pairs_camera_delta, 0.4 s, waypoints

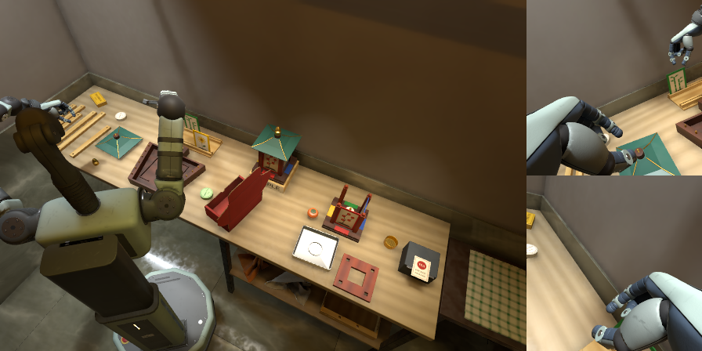R -457 -296 1448, -38 53 76, 3 -82 58, 11, tips 13 23 104, 12 56 105, 5 37 62, -8 34 56. L -800 -240 1306, 47 53 70, -30 84 -45, 10, tips 12 -23 104, 13 -56 105, 6 -36 62, -8 -34 55. Base. Camera 1204, 3 -61 -79

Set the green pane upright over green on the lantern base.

R: position x=+94 y=-18 z=+93 rotation rx=-3.2 ry=+19.6 rz=+16.3 grip=-1 thumb thumb_x=+0 thumb_y=+0 thumb_z=+0 index index_x=+0 index_y=+0 index_z=+0 middle middle_x=+0 middle_y=+0 middle_z=+0 ring ring_x=+0 ring_y=+0 ring_z=+0 | L: position x=+0 y=+0 z=+0 rotation rx=+0.0 ry=+0.0 rz=+0.0 thumb thumb_x=+0 thumb_y=+0 thumb_z=+0 index index_x=+0 index_y=+1 index_z=+0 middle middle_x=+0 middle_y=+0 middle_z=+0 ring ring_x=+0 ring_y=+0 ring_z=+0 | base forward=+0 left=+0 turn_left=+0.0
